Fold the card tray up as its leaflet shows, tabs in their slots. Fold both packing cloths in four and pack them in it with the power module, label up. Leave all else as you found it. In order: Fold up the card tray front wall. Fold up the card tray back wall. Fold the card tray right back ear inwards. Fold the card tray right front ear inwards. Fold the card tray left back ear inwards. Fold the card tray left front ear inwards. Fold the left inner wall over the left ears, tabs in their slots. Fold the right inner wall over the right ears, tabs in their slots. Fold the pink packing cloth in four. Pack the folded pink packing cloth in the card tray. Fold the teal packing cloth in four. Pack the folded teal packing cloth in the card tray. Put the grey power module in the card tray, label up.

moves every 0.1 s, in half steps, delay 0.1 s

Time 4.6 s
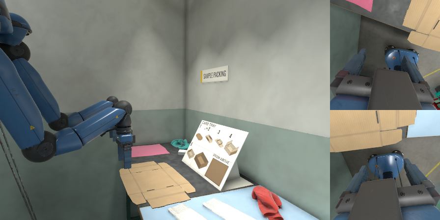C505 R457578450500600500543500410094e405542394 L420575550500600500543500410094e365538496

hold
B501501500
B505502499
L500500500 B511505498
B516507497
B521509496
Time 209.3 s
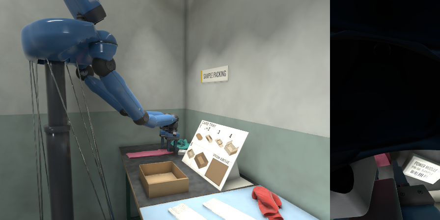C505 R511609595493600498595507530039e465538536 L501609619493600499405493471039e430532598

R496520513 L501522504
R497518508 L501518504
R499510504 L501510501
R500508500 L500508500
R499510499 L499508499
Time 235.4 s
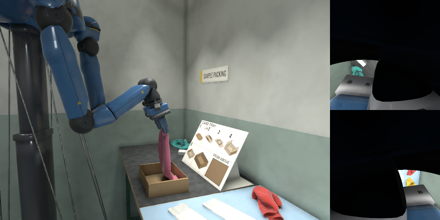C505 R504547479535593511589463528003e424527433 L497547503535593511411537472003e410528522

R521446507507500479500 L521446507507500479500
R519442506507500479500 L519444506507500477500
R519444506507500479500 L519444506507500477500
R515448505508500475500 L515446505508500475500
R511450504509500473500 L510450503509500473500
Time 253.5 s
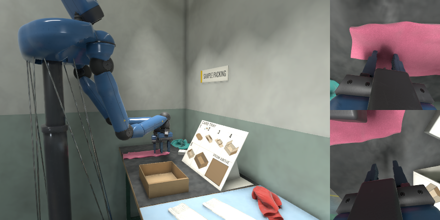C505 R500602569500600501595500530040e445555512 L487614602501600500400501492040e408548588

L487502513500494500500
L487502513499494501500
hold
L496502501
hold
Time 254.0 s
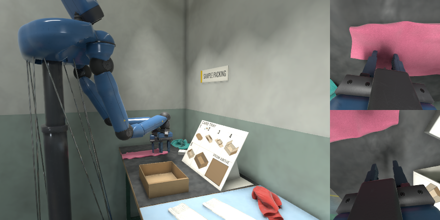C505 R500602569500600501595500530040e445555512 L484614605501600500401500488040e406549589

hold
R499498496499512501500 L507502496501502501500
R499498493499522501500 L516502490501504501500
R500498494500524500500 L520502486500504500500
R501498493500526500500 L518502487500506500500
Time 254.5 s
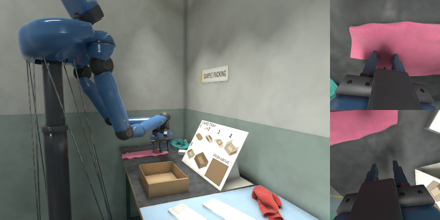C505 R500602568500600500598500519040e445555512 L486614604500600500401500489040e409547589

R500498492500526500500 L518502487500506500500
R499498493500524500500 L518502487500504500500
R499498493500524500500 L518502487500504500500
R499498493500526500500 L520502486499506499500
R500498492500526500500 L518502487499506499500
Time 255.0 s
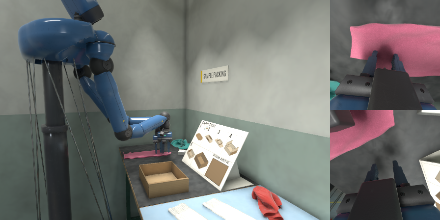C505 R500601566500600500600500495040e444555510 L491614601500600501400500494040e413545588

R500498492499524501500 L518502487500504500500
R499498493499524501500 L518502487500504500500
R500498494500524500500 L518502487500504500500
R501498493500524500500 L518502487500506500500
R500498492500526500500 L518500487
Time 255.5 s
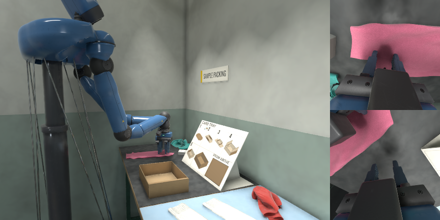C505 R500601564500600500596500474040e443556509 L496614598500600500400500498040e417542587

R499498493500526500500 L511488492
R499496493500524500500 L503476497
R500496492500524500500 L500468500
R499498493500524500500 L500468500
R499498496500514500500 L500480500
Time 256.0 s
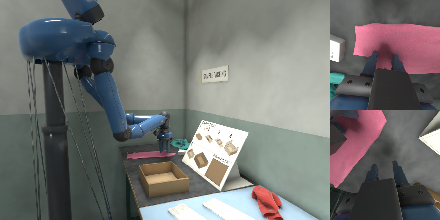C505 R500600562500600500586500449040e442556508 L498609596501600500400501499040e419541586

hold
hold
hold
R499500507500506500500 L480496506500488500500
R498500513500512500500 L457490511500474500500
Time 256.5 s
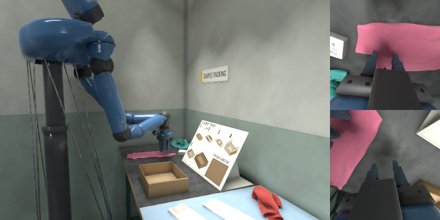C505 R500600562500600500584500445040e442556508 L498607596500600500400500498040e417542587

R498498516500512500500 L448490512500468500500
R496498516500512500500 L449490511500468500500
R497500514500512500500 L450492512500468500500
R500500514500512500500 L450492512499468501500
R500500514500514500500 L450490512499468501500
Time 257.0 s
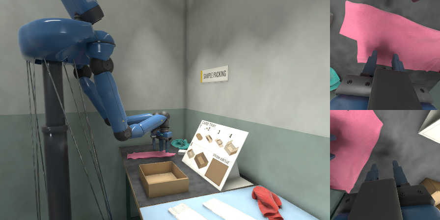C505 R499600566500600500576500435040e444555511 L484605600501600500405501468040e403550587

R498500516500514500500 L452490511500468500500
R498500516500512500500 L452492511500468500500
R497498514500512500500 L450490512501468501500
R497498514500514500500 L450490512501468501500
R500500514501514501500 L450492512499468501500
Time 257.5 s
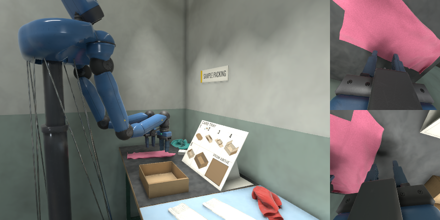C505 R499600570500600499568500426040e445554513 L470602603500600501420501441040e391555586

R500500514501512501500 L450492512499468501500
R500500517500512500500 L453492510500468500500
R497502528500514500500 L456496501500468500500
R497506540500516500500 L460502494500468500500
R497506545500516500500 L463506488501468501500
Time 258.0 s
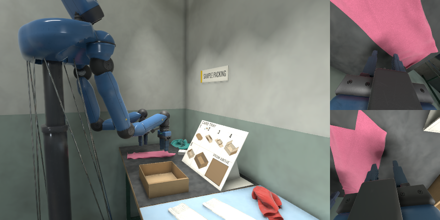C505 R498601576499600500557501418040e447553517 L457600605501600500442500419040e380558584

R498506547501516499500 L463508488501468501500
R497508545501518499500 L463508488500468500500
R495508547500518500500 L463506488500466500500
R495506547500516500500 L463506488500468500500
R498506547500516500500 L463506488499468501500
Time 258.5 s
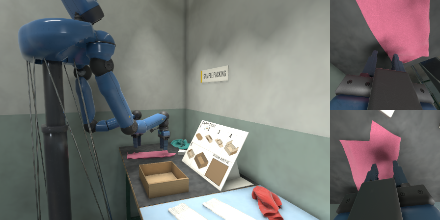C505 R498603589499600500543500410040e450548526 L447602602500600501470501405040e370559582

R497508545500516500500 L463506488499468501500
R497506545501516499500 L463506488500468500500
R497506545503516500500 L463506488500468500500
R497506545501516501500 L463506488500468500500
R497506545500518500500 L463506488500468500500
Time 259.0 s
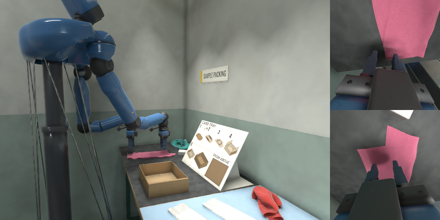C505 R497605602499600500528500404040e454542536 L437604598500600500501500400040e359560579

R498506544500516500500 L466506488500470500500
R498504527500508500500 L479504493500482500500
L493500499500494500500
hold
L501500499
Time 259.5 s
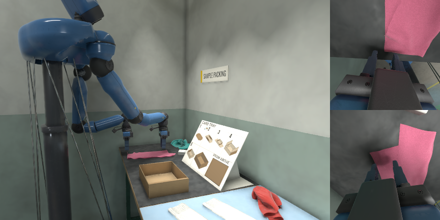C505 R496606609499600500519500402040e455537542 L431605597500600501519501402040e354559578

hold
hold
R503506503500498500500 L514510492500494500500
R507510504500494500500 L527524482500488500500
R508512503500494500500 L533528479500486500500
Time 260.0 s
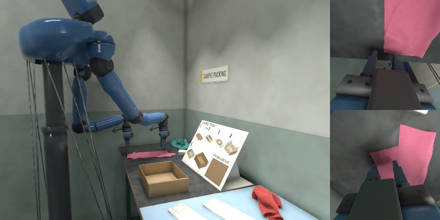C505 R497607609499600500521500402040e456536542 L433607595500600501522501402040e357559579

R508514503500494500500 L531526480500488500500
R508512503501494499500 L516524487
R508510503501494499500 L500522494499498499500
R506512503500492500500 L489512497
R506512503500492500500 L484504496
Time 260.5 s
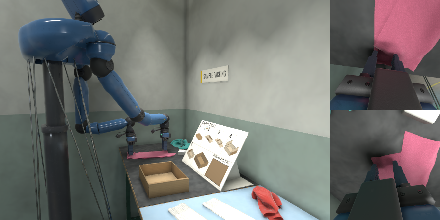C505 R499611610500600500526500403040e458535544 L438613592500600500529500404040e359560579

R504510501 L483500494
R501508501 L483500494
R500508500 L483500494
R500508500 L483500494
R499508499 L489504497
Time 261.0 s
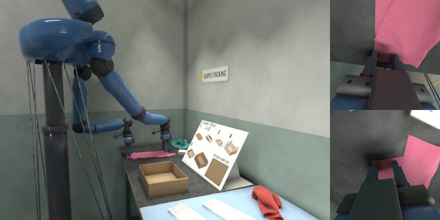C505 R500614611500600500529500404040e459532546 L433614590500600500529500404040e353559579

R499506501 L496506499
R500504500 L500504500
hold
hold
R500502500500500500495 L500504500500500503495
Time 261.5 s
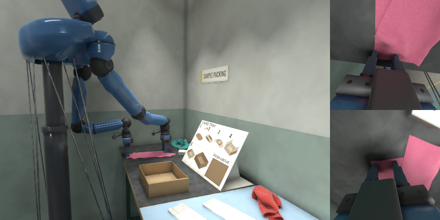C505 R500615611500600500530500404040e459532546 L432615590500600500529500404040e353559578

hold
L500504500500500500500
hold
hold
hold
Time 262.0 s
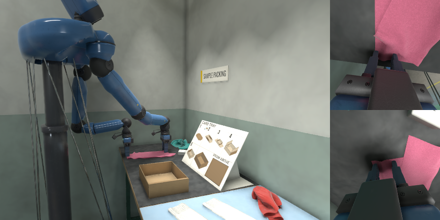C505 R500615611500600500529500404035e459532546 L432615590500600500529500404035e353559579

R500502500499500501496 L499504501500500500496
hold
hold
hold
R500502500500500500495 L500504500501500501495
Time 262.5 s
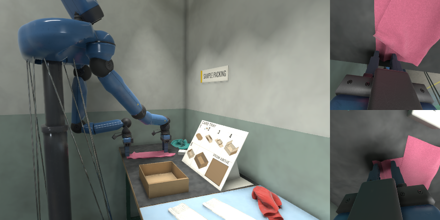C505 R500615611499600500530500404031e460531547 L432615590500600500529500404031e353559578

hold
hold
hold
R499502499500500500496 L500504500499500501496
hold
R500502500
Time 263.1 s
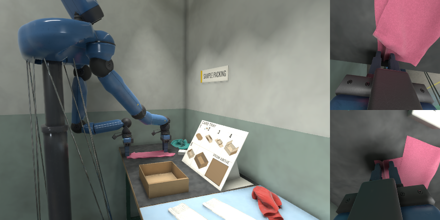C505 R500615611500600500530500404022e459532546 L432615590500600500529500404022e353559579

hold
R500502500500500500495 L499504501500500500495
hold
hold
hold
R500502500500500500496 L499504501500500500496
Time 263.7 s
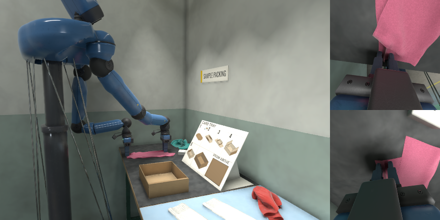C505 R500615611500600500530500404017e459532546 L432615590500600500529500404017e353559579

hold
hold
hold
R500502500500500500496 L500504500501500501496
hold
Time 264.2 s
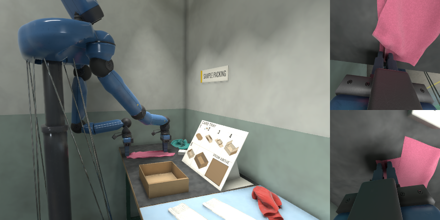C505 R500615611500600500530500404009e459532546 L432615590500600500529500404009e353559579

hold
hold
R500502500499500501497 L500504500499500501497
hold
R501502499500500500504 L500504500500500500504
hold
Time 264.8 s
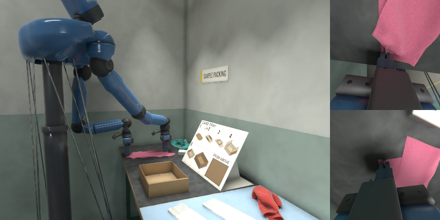C505 R500615611500600500530500404003e459531547 L432615590500600500529500404003e353559579

hold
R500504500500500500497 L500504500500500500497
hold
hold
R500502500500500500504
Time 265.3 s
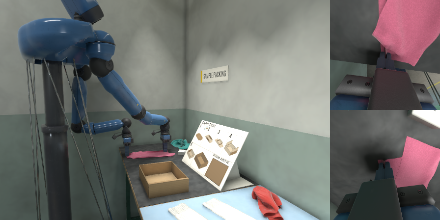C505 R500615611500600500530500404004e459531546 L432615590500600500529500404002e353559579

hold
R500502500500500500504
L499504501500500500504
hold
hold
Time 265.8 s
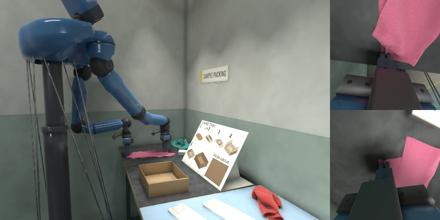C505 R500615611500600500530500404003e459532546 L432615590501600500529500404002e353559578

hold
hold
hold
R501490499499502501500 L500492500
R503478497 L501480501
R503472497500502500500 L503472500500502500500
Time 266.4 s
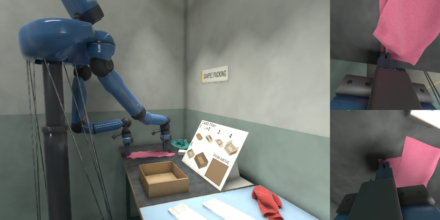C505 R500612610500600500529500404002e459532546 L432612590501600500529500404002e353559579

R503472494503504500500 L503470500501504501500
R507470487506508500500 L506468503506508503500
R511466480508512503500 L507468507508512503500
R513466476511512503500 L507468510510512501500
R514468477511512503500 L508466511511514503500
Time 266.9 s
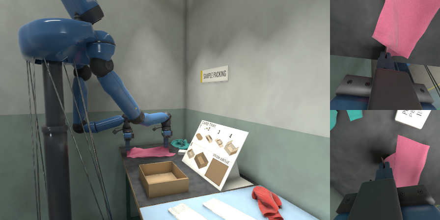C505 R502605607499600505522505403002e458538540 L434605591499600505522505403002e356559579

R514468477510514501500 L508466511511514503500
R514466477510514501500 L507466510513514502500
R514466477511514503500 L507466510513514502500
R513468476511514503500 L507468510511514503500
R513472476511514500500 L511472511513514502500
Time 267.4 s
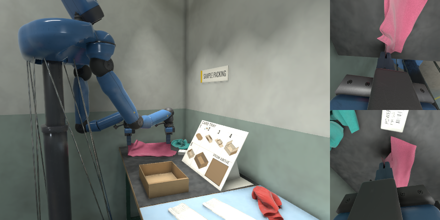C505 R506594600498599517508517402002e456545529 L436594595499599517507517402002e360560580

R513474476514514500500 L515474510514514500500
R511476475514516500500 L515474510514514500500
R511476475514516500500 L514476511516516499500
R511476475514514497500 L514476511514516497500
R511476475514514497500 L514474511514516497500
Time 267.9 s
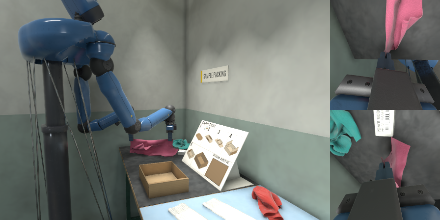C505 R510587593503595530494530405002e453550520 L440587598503595530494530405002e364560580

R513474473514516500500 L515474513516514499500
R514474475514516500500 L515476513514514500500
R514476475516516499500 L515476510514516500500
R513478476513514499500 L515476510516514499500
R504486484507508499500 L510484507510508499500
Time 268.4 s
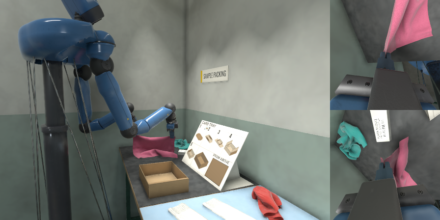C505 R514581586509590542481543412002e450553513 L444581601509590542481543412002e366560580

hold
hold
hold
hold
hold
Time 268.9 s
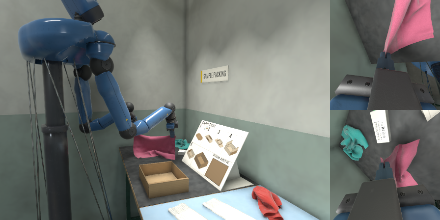C505 R514580586510590543480544412002e450553512 L445580601510590543480544413002e366560580

R500498500 L499498499
R500488500e500490500 L499490499e499490501
R500476500e500476500 L500476500e500476500
R500462500e500464500 L500462500e500464500
R500452500e501458501 L500452500e503460500
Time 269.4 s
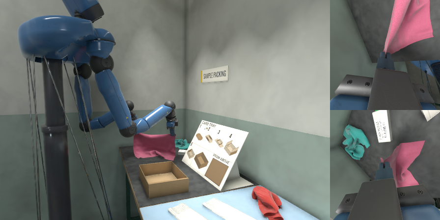C505 R514575586510590543480544412002e450549512 L445575601510590543480544413002e366555580

R499448499e501458501 L500450500e503458500
R499456499e500458500 L499456499e500458500
R500460500501500501500e500458500 L497458500e500458500
R500458500e500458500 L499458501e500460500
R500460500e500460500 L500460500e500460500
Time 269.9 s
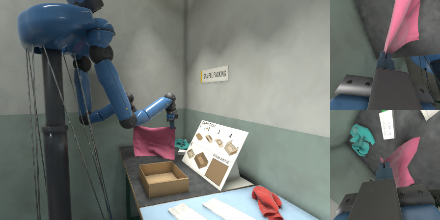C505 R514562585509590543480544413002e450537512 L445562601510590543480544413002e367543580

R500460500e500460500 L500460500e500460500
R500460500e500460500 L500460500e500460500
R500462500e499460499 L500462500e497460500
R500470500e496462499 L499472499e494460500
R500484500e496474499 L499484499e493472501
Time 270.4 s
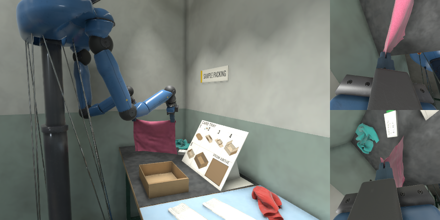C505 R514552586509590543480544413002e450528512 L445552601510590543480544413002e367534580

hold
hold
R500498500
L501498501
hold
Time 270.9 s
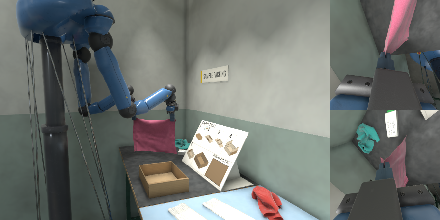C505 R514552586509590543480544413002e450525512 L445551601509590543480544413002e366531580

hold
hold
hold
hold
hold
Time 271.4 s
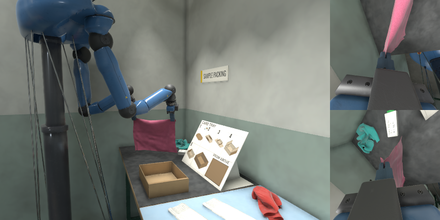C505 R514551586509590543480544413002e450525512 L445551601509590543480544413002e366531580

hold
hold
hold
hold
hold
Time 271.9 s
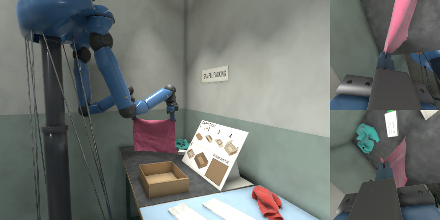C505 R514551586509590543480544413002e450525512 L445551601509590543480544413002e366531580

R501508504494500500500 L500510503493500501500
R501518507487500501500 L501518507487500501500
R501522510486502503500 L503522511486500503500
R501520507486502503500 L501522507486500503500
R499518496490500501500 L499520496490500501500
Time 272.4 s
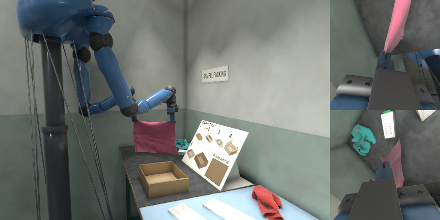C505 R514555587508593535479536409002e452523515 L445555603508593535479536409002e367531580

R494516483493500501500 L494516483493500501500
R493516476493500501500 L493516476493500501500
R495516475493500501500 L493516473493500501500
R493520465490500501500 L492520466491500503500
R490528456486500503500 L492528458487502504500
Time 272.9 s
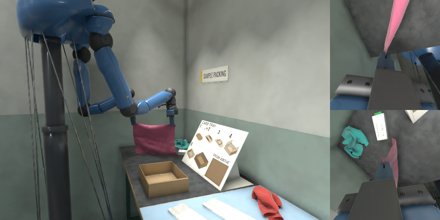C505 R513560582507596528479529407002e451523515 L444560597507596528479529407002e365531580

R489538452484500504500 L489538452483500503500
R489546449484500504500 L489546449483500503500
R488546450484500504500 L488546450484500504500
R489544455486500503500 L488544453484500504500
R490544456486500503500 L490544456486500503500
